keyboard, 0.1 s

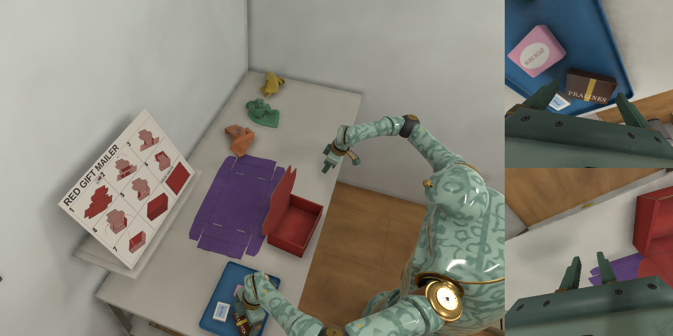R 304 1154 1045, -22 97 12, -47 0 -88, 30. L -30 1259 459, -20 97 -11, 44 -1 -90, 104. Base. Camera 1296, 0 74 67, 100 0 0

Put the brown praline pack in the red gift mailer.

L> f3
